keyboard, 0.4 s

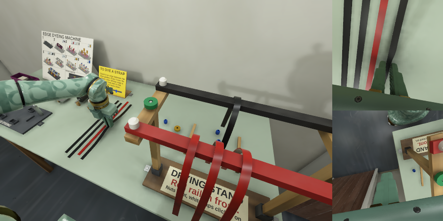R 368 178 31, 1 100 1, -92 1 38, 0. L -262 510 450, 0 100 1, 92 0 -38, 10. Base. Head 22 43. Camera 1339, 0 69 73, 100 0 0

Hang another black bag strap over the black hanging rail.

L> d4 r88 w1 x10
